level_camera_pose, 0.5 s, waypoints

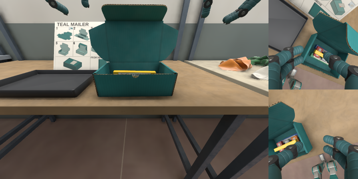R 224 -66 304, -15 94 31, 90 26 -35, 40, tips 0 -29 146, 12 28 146, -12 28 147. L -158 -88 308, 14 90 42, 84 -33 43, 39, tips 0 29 146, 12 -27 147, -12 -27 146. Base. Head 0 28. Camera 962, 0 47 88, 100 0 0
R556483326485594531590526465040t500500500i500500500m500500500 L461478327514590542584467543039t500500500i500500500m500500500 B500500500 E500500

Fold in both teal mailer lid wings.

R555481332475590534596520518040t500499500m500501500 L453478331524590537597478491040
